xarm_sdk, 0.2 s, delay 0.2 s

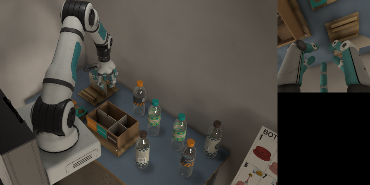R 504 384 149, 0 0 -100, 89 45 0, 48, tips 0 -32 146, 31 -10 147, 19 26 146, -19 26 146, -31 -10 146. Base. Camera -215 -757 1294, 47 57 -67, 78 -62 2
arm.set_servo_cartesian([504.0, 383.8, 148.6, -179.9, 0.0, 116.8])
arm.set_gripper_position(258)
arm.move_thumb(0.0, -32.2, 146.4)
arm.move_index(30.6, -9.9, 146.5)
arm.move_middle(18.7, 26.0, 146.5)
arm.move_ring(-18.7, 25.6, 146.4)
arm.move_little(-30.7, -9.7, 146.3)
base.move(0.0, 0.0, 0.0)

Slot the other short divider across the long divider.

arm.set_servo_cartesian([517.5, 437.3, 142.3, -180.0, 0.1, 101.7])
arm.set_gripper_position(259)
arm.move_thumb(0.0, -32.3, 146.4)
arm.move_index(30.9, -9.5, 146.5)
arm.move_middle(18.8, 26.1, 146.4)
arm.move_ring(-18.9, 25.6, 146.4)
arm.move_little(-30.9, -9.6, 146.3)
